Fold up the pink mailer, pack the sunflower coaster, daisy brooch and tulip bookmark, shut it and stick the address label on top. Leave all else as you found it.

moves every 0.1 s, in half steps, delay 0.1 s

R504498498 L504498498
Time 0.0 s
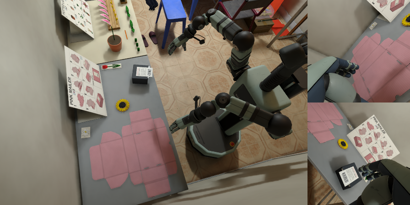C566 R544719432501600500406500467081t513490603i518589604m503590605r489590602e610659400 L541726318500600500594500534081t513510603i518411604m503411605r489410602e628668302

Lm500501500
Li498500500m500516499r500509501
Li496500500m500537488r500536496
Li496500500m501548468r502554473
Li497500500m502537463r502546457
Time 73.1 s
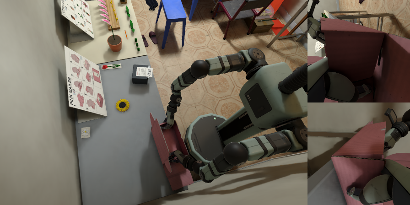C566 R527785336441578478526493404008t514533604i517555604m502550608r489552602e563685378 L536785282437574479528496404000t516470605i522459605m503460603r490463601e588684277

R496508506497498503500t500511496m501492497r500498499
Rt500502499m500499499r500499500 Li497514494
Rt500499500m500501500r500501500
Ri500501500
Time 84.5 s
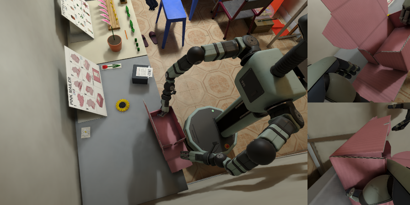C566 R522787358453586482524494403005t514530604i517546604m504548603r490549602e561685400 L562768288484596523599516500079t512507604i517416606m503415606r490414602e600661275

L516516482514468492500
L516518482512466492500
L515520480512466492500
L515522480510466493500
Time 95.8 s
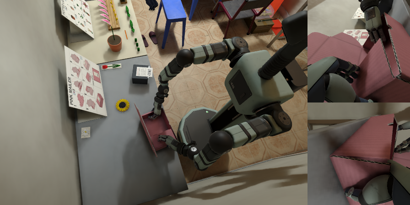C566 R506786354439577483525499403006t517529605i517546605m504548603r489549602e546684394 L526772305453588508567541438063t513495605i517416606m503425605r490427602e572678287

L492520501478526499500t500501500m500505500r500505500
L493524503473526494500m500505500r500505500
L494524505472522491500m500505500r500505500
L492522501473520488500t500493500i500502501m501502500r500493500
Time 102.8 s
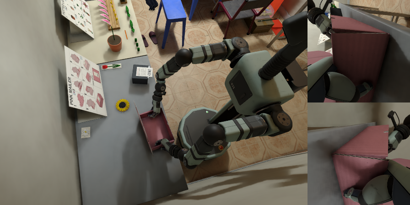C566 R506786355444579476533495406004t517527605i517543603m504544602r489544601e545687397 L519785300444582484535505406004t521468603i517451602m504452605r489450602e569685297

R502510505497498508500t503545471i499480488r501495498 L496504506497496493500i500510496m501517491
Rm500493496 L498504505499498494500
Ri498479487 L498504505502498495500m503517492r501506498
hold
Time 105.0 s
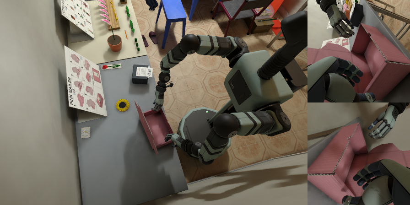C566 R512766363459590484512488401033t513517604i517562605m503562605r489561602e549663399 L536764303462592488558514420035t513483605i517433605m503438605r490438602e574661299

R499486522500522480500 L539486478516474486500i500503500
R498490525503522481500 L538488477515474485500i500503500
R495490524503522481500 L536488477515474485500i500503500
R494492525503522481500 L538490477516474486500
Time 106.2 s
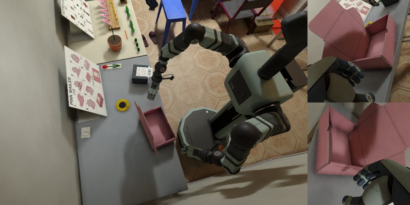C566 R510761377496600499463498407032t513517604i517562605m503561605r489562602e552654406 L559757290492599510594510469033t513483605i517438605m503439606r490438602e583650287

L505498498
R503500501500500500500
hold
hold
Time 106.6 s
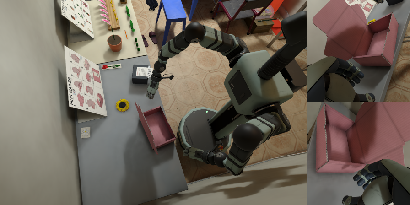C566 R509760379500600500458500409032t513517604i517562605m503561605r489562602e552654406 L561756289495599513597508475033t513483605i517438605m503439606r490438602e584649286

hold
hold
L504498500
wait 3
Rt500499500i500503500m500501500
Rt500488501i500516499m500509500r500503500
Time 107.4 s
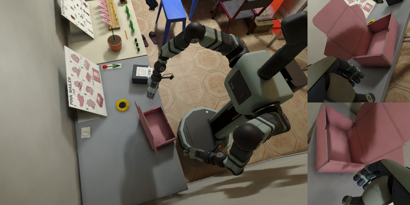C566 R510760379500600500458500409032t513517604i517562605m503561605r489562602e552654406 L561756289495599513596508475033t513483605i517438605m503439606r490438602e585649286

Rt500470498i500531495m500521499r500517499
Rt499461491i500539489m500535493r500531496
Rt498464485i500534486m500539487r500539490
Rt500477485i500521488r500533486
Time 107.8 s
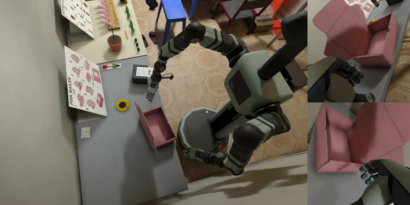C566 R510760379500600500458500409081t512486602i517596599m503587603r489584601e552654406 L561756289495599513596508475033t513483605i517438605m503439606r490438602e585649286

Rm500516491r500520489
Rm500507495r500510493
hold
R483500512500506500500t500503503i500495504m500495504r500495504
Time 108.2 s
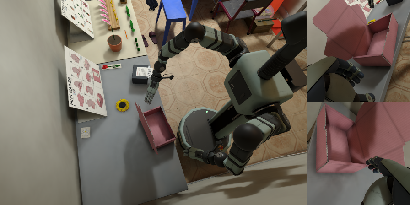C566 R510760379500600500458500409081t513469589i517610590m503610592r489610588e552654406 L561756289495599513596508475033t513483605i517438605m503439606r490438602e585649286

R452504530500516500500t500504504m500495504r500495504
R428506545498522501500t500504504i500495504m500495504r500495504
R419508549498522501500t500503503i500495504m500495504r500495504 L501500502
R426506546499522503500i500495504m500495504r500495504
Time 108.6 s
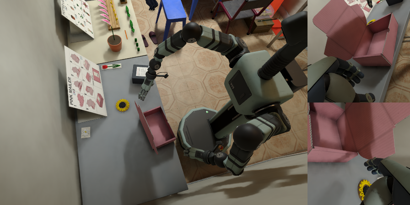C566 R498761385500600499448499415081t513473593i517605594m503605595r489606592e550658410 L561756289495599513596508475033t513483605i517438605m503439606r490438602e585649286

R442504537499518503500t500502501m500496503
R462502523499512503500t500503502
R485500511t500503502
Rt500503502
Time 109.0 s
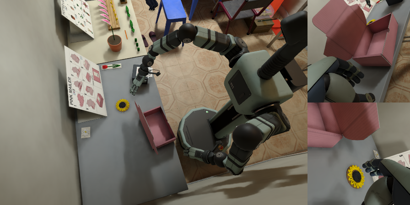C566 R486763392499600499438498421081t513476595i517601597m503601599r489601596e547664416 L561756289495599513596508475033t513483605i517438605m503439606r490438602e584649286

R504498498500500500500t500501500i500498501m500499500
Rt500507503i500494503m500497501
Rt500500501i501500500m500500499
Ri500501499m500501500 B503500500
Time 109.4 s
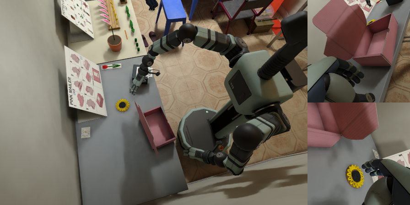C566 R486762392499600499438498421081t513479597i517599598m503600599r489601596e547664416 L561756289495599513596508475033t513483605i517438605m503439606r490438602e584649285

R503498501i500503498 B513500500
Rt500499499 B524501500
B530501500
B527501500
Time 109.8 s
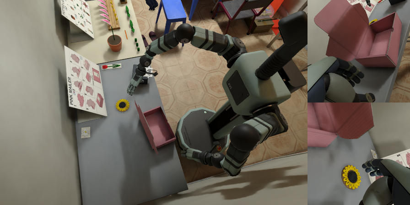C566 R483762391498600499438498421081t513478598i518600597m503601599r489601596e542665415 L558755288494599513596509475033t513483605i517438605m503439606r490438602e579649284

B517500500
hold
hold
hold
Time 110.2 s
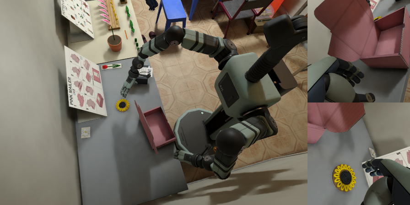C566 R473763389499600499438499421081t513479597i518600597m503601599r489601596e535664413 L548756286495599513596508475033t513483605i517438605m503439606r490438602e572649282

hold
hold
hold
hold
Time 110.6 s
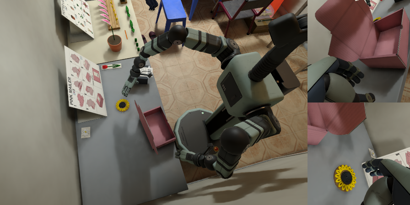C566 R474763389499600499438498421081t513479597i518600597m503601599r489601596e535665413 L549756286495599513596508475033t513483605i517438605m503439606r490438602e572649282

hold
hold
hold
R476514476500510500500
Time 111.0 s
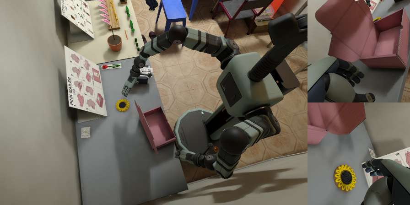C566 R475762389499600499438498421081t513479597i518600597m503601599r489601596e535664413 L549756286495599513596508475033t513483605i517438605m503439606r490438602e572649282

R450530452498520501500
R441536441498524501500
R445534441499522503500
R456528450499520503500
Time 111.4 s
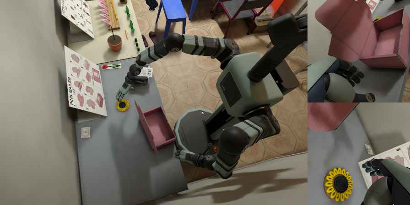C566 R464769379499600498428498430081t513479597i518600597m503601599r489601596e533672408 L549756286495599513596508475033t513483605i517438605m503439606r490438602e572649282

R466520463499516503500
R482510480501510502500
hold
hold
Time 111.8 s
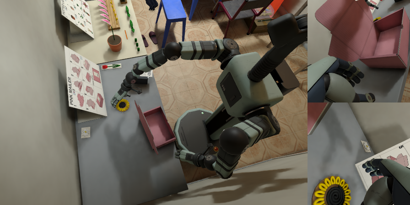C566 R458773372498600498422497438081t513479597i518600597m503601599r489601596e532682403 L549756286495599513596508475033t513483605i517438605m503439606r490438602e572649282

hold
hold
R501498502
R502496504
hold
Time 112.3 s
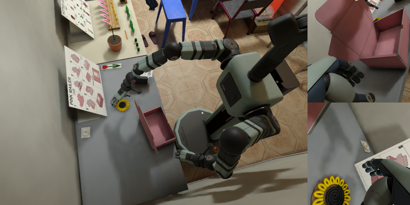C566 R458773372498600498422497438081t513479597i518600597m503601599r489601596e532682402 L549756286495599513596508475033t513483605i517438605m503439606r490438602e572649282

hold
hold
R502522499
R504544498
R507556497
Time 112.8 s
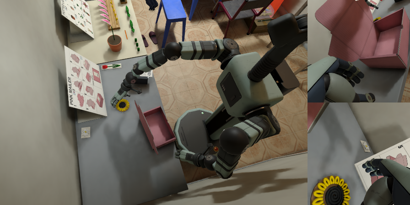C566 R458774373497600498422497438081t513479597i518600597m503601599r489601596e531683403 L549756286495599513596508475033t513483605i517438605m503439606r490438602e572649282

R505552498
R505550498
R504544500
R503534501
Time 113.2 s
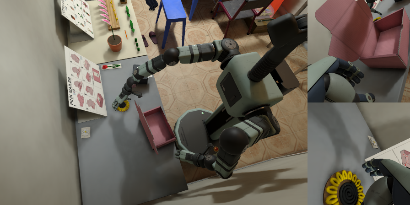C566 R458786372498600498422497438081t513479597i518600597m503601599r489601596e531694402 L549756286495599513596508475033t513483605i517438605m503439606r490438602e572649282

R503522501
hold
R504500500
hold
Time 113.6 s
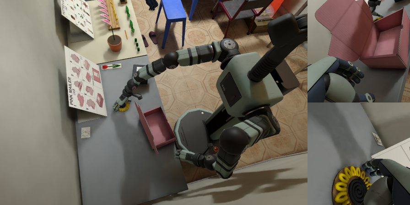C566 R458791372498600498422497438081t513478597i518600597m503601599r489601596e532701403 L549756286495599513596508475033t513483605i517438605m503439606r490438602e572649282

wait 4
R504500500
hold
hold
R503502501
R503506501
hold
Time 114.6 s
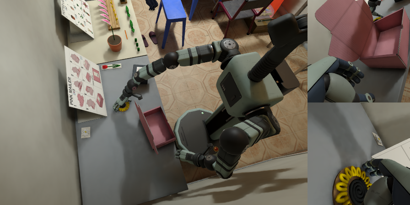C566 R458792372498600499422497438081t512478597i518600597m503601599r489601596e532701403 L549756286495599513596508475033t513483605i517438605m503439606r490438602e572649282

Rt501500500
hold
hold
R505498502t500503502i500498502m500496502r500496503
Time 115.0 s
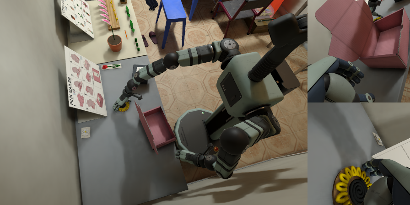C566 R458792372498600499422497438081t513478597i518600597m503601599r489601596e532702403 L549756286495599513596508475033t513483605i517438605m503439606r490438602e572649282

R505492502t500505503i500496503m500495503r500494503
Rm500495503r500494503
Ri500494503m500495503r500494503
Ri500494503m500495503
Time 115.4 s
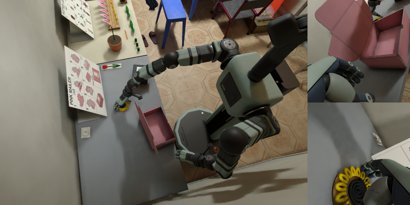C566 R459791372498600499422498438081t512481599i517597600m503597601r489596599e532700403 L549756286495599513596508475033t513483605i517438605m503439606r490438602e572649282

Rt500503501i500495503m500494503r500496502
Rt500503502i500496503m500494503r500496502
Rt500504502i500496502m500493502r500496501
Rt500504502i500494502r500496501
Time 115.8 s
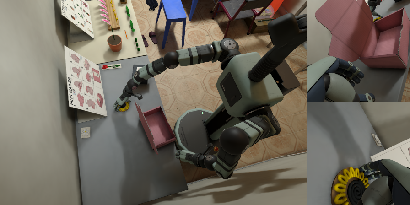C566 R458791372497600498422497438081t512483600i517592603m503595604r489591601e532700403 L549756286495599513596508475033t513483605i517438605m503439606r490438602e572649282

Rt500507503i500497501m500493501r500495500
Rt500502501i501500500r500494500
Ri500501500r500495500
Rr500500501
R505502502
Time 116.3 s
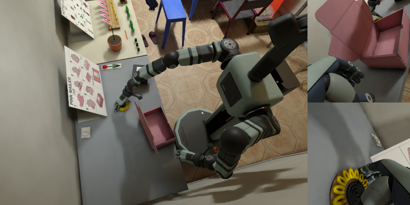C566 R458790372497600498422496438081t512483601i518589604m503590604r489585602e532700403 L549756286495599513596508475033t513483605i517438605m503439606r490438602e572649282

R505496502
R505484502t500505502i500499501m500501500
R516454506500494500500t500509503i500496501m500501500r500499500
R531424510500488500500t500510503i500495502
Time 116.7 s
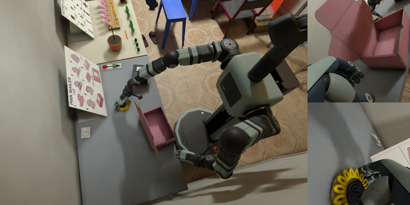C566 R459789372498600498422497438081t513484601i518590604m503589605r489587602e532698402 L549756286495599513596508475033t513483605i517438605m503439606r490438602e572649282

R558422518500480500500t500510503m500498500
R582442522500470500500r501498500
R595456526499466498500i500494502r501497501
R597460527499464498500
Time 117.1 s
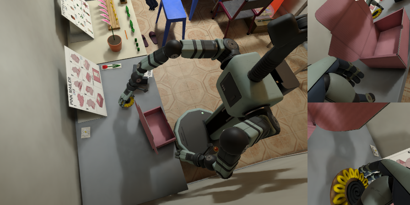C566 R470775375497600498432497427081t513487602i518589604m503591604r489588602e532676404 L549756286495599513596508475033t513483605i517438605m503439606r490438602e572649282

R597462520499464498500
R596466510502464499500
R589474478502470499500
R577482442499476498500
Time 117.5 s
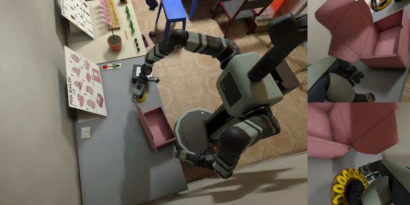C566 R487768379498600497450496414081t513486602i518589604m503590604r489588602e536663406 L549756286495599513596508475033t513483605i517438605m503439606r490438602e572649282

R562490418499484498500t498507502i499495502m500498501
R551496407500490500500
R547500404502492499500
R547500404499492498500
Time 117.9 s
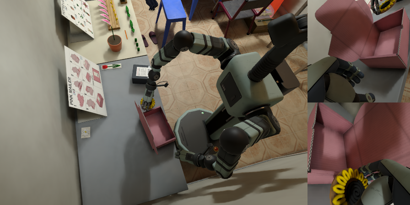C566 R504765364498600497464497407081t513486602i518589604m503590605r489588602e540657395 L549756286495599513596508475033t513483605i517438605m503439606r490438602e572649282

R545498405500492500500
R545498405500492500500e519498459
R544500403500492500500e511502475
R544500408498492501500e502506486
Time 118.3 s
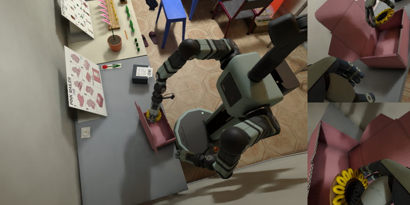C566 R513765343499600497470497405081t512486602i518588604m503590605r489588602e545656383 L549756286495599513596508475033t513483605i517438605m503439606r490438602e572649282

R539498421500494500500e500508489
R530498439500496500500t501508502r500498500e499510492
R518498466e498510495
R508498488
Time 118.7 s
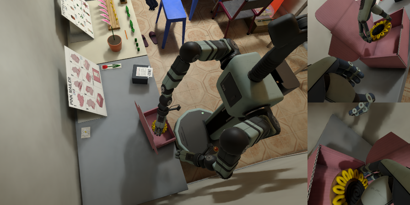C566 R521765326500600497475497403081t512486602i518588604m503590605r489588602e545657381 L549756286495599513596508475033t513483605i517438605m503439606r490438602e572649282

hold
Rt498506502r501497501
hold
hold
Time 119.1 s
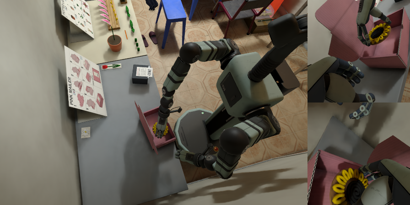C566 R522765324500600497475497403081t514487602i518589604m503591605r489588602e546657380 L549756286495599513596508475033t513483605i517438605m503439606r490438602e572649282

R500498504
R498498505
hold
hold
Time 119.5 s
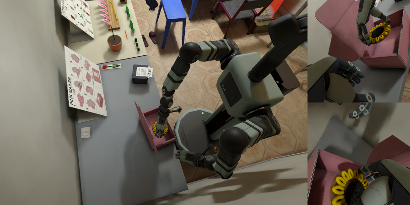C566 R522765324500600497475497403081t512485601i518588605m503590605r489587603e545657381 L549756286495599513596508475033t513483605i517438605m503439606r490438602e572649282

hold
R502544504500498500500
R501586506
R501590506
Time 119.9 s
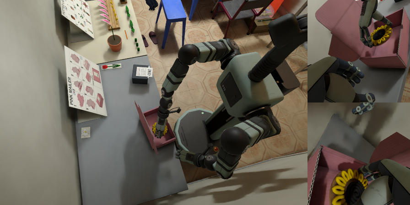C566 R522771325500600497476497403081t512485601i518588605m503590605r489587603e544660380 L549756286495599513596508475033t513483605i517438605m503439606r490438602e572649282

R500570504
R503554503e483556506
R503542503e482550514
R502528504e488536512
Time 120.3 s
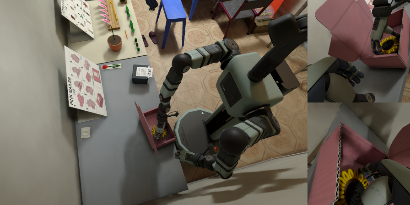C566 R522786325500600497476497403081t512485601i518588605m503590605r489587603e540675379 L549756286495599513596508475033t513483605i517438605m503439606r490438602e572649282

R501516502
R501506502
hold
hold
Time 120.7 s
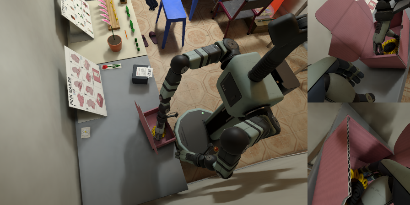C566 R522789325499600497476497403081t512484601i518588605m503589605r489587603e538679381 L549756286495599513596508475033t513483605i517438605m503439606r490438602e572649282

Rt501507502i500498501m501500500r500499500
Rt500502501i500499500m501500500r500499500
Rt500499500i500501500m500501500r500501500
hold
Rt500499500i500501500m499501500r500501500
Rt500499499m500502499r500501500
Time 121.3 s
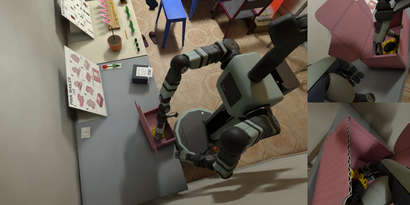C566 R522789325499600497476497403081t512482600i518589604m504590605r489588602e538679381 L549756286495599513596508475033t513483605i517438605m503439606r490438602e572649282

Rt500497498i500503499m500505498r500503499
R501502502t497494495i500508495m500509495r500509496
Rt498495497i500509495m500512494r500510495
Rt501499499i500508495m500508495r500508495
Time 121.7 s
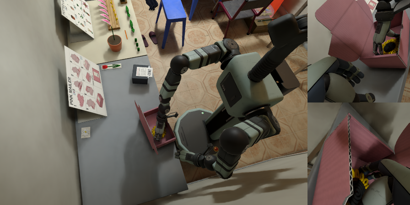C566 R522789325500600497476497403081t511479598i518593603m504596602r489593600e538680381 L549756286495599513596508475033t513483605i517438605m503439606r490438602e572649282

Rt502502501i500505497m500502499
Ri500503497
R503496501i500503497
R501486502i500503497m500499501r500501500
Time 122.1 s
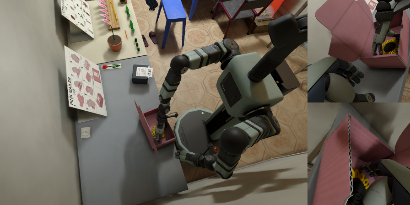C566 R522789325500600497476497403081t512480598i518596601m504600599r489599597e538679380 L549756286495599513596508475033t513483605i517438605m503439606r490438602e572649282

R501470502i500503497
R501438502i500503497
R502410505i500503497
R495402522500504500500i500503497
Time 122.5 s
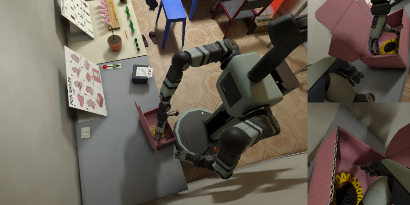C566 R522783325500600497476497403081t513480598i518596601m504600600r489600597e539673381 L549756286495599513596508475033t513483605i517438605m503439606r490438602e572649282

R486414543500508500500i500503497
R475446571500512500500i500503497
R464476591500516500500i500503497
R460492601499518498500i500503497
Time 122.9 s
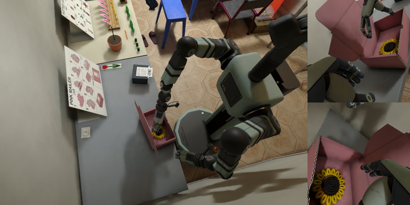C566 R517765336499600497469497405081t513480598i517596601m504600600r489600597e542657389 L549756286495599513596508475033t513483605i517438605m503439606r490438602e572649282

R461494603499518498500i500503497
R462494602500518500500i500503497
R462494602500520500500i501503497
R462494602500520500500i501503497
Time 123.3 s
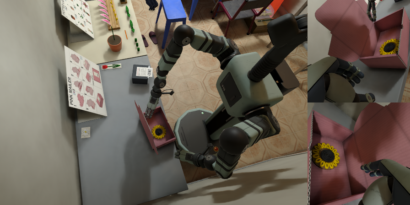C566 R508764357499600497456497410081t513480598i517596601m504600600r489600597e540655403 L549756286495599513596508475033t513483605i517438605m503439606r490438602e572649282

R462496602500518500500i501503497
R460494601500518500500i500503497
R461494599502518499500i500503497
R468494585500516500500i500503497
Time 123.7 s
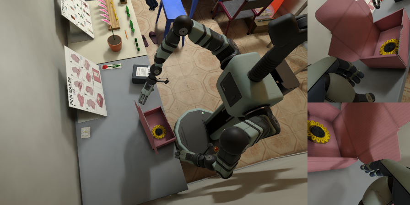C566 R499763379499600497444497417081t513480598i518596601m504600600r489600597e540654417 L549756286495599513596508475033t513483605i517438605m503439606r490438602e572649282

R477496565500512500500i500503497
R488498536i500503497
Ri500503497
R502498499i500503497
